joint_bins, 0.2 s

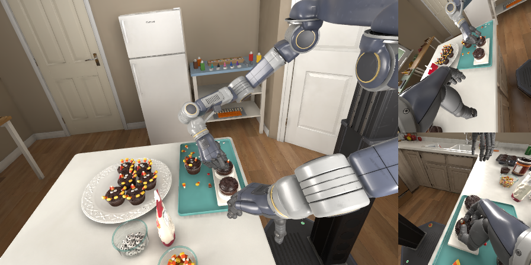R joints 9 50 -59 56 87 -88 -42, 411 38 58, -55 -2 -84, 3 100 -5, 1, tips 18 34 106, 18 57 108, 7 43 69, -10 41 61, -22 40 55. L joints 89 99 -114 100 -45 46 109, 388 349 148, -1 -1 -100, -58 82 0, 83, tips 15 2 124, 21 -96 125, 4 -96 126, -13 -96 121, -27 -95 107. Torso joints 720. Base. Camera 495 651 575, 1 -86 -52, -99 5 -10

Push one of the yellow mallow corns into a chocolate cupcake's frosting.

128 128 128 128 128 128 128 15 128 126 128 128 130 128 128 128 128 128 128 128 128 128 128 128 128 128 128 128 128 128 220 128 128 128 128 128 128 128 128 128 128 128 128 128 128 128 128 128 128 128
